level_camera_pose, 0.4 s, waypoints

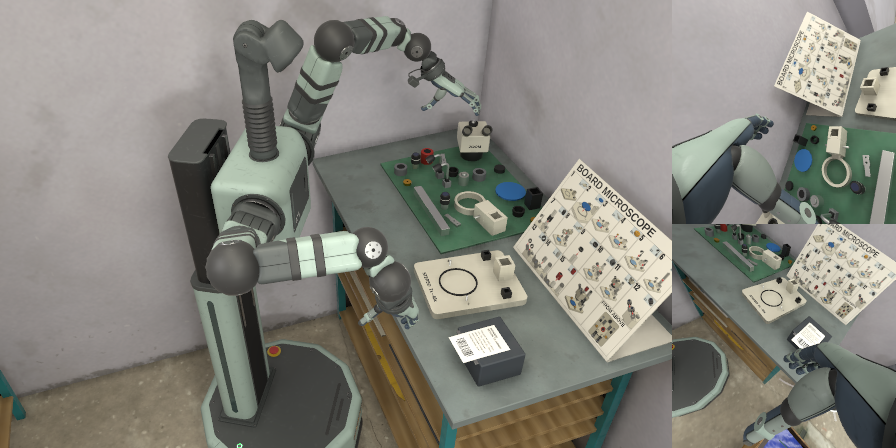R 60 955 849, -46 88 15, 83 35 44, 81, tips 13 -10 103, 18 89 104, 3 90 105, -11 90 102. L 271 867 1484, 0 100 0, -98 0 21, 81, tips 13 31 90, 18 -110 90, 3 -110 91, -11 -110 88. Base. Camera 1209, -2 64 77, 100 4 0
R515739462454588515583535544081t500500500i500500500m500500500r500500500 L568717621500600500402500521081t500500500i500500500m500500500r500500500 B500500500

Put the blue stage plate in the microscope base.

L577729624500600499401500512081t500488510i500511509m500510508r500510508
